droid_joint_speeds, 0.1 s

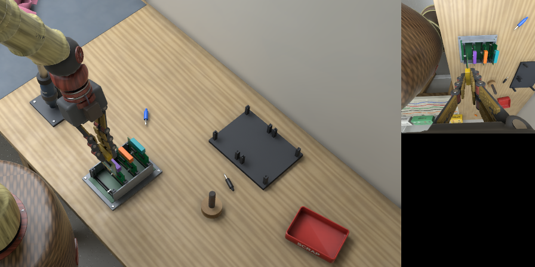R joints -48 -16 44 124 -31 36 129, 290 168 181, 18 -25 -95, 81 58 1, 11. Torso joints 264. Camera 383 -668 1483, 9 55 -83, 99 -14 1

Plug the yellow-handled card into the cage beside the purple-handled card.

[-0.08, 0.06, 0.18, -0.04, -0.13, -0.16, 0.24, 1.00, 0.000]
